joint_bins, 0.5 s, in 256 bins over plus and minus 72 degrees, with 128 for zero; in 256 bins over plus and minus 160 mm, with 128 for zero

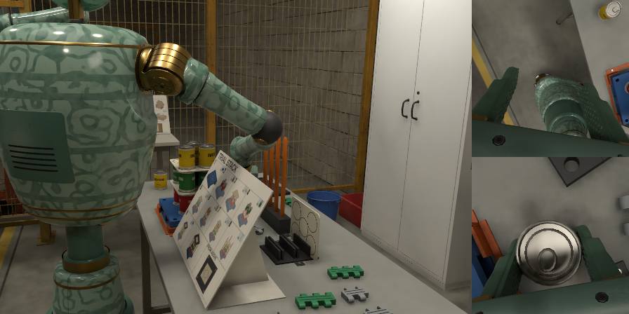R joints 47 47 -73 80 70 -53 -150, 517 -296 47, 38 15 -91, 36 -93 0, 54. L joints 118 55 -93 110 139 -117 -83, 438 260 465, 21 0 -98, 4 -100 0, 66. Torso joints 481. Base. Camera -993 -702 563, 94 26 -23, 27 -96 1

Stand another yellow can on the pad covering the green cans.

131 132 129 135 131 122 132 92 128 128 128 128 128 128 128 152 128 128 128 128
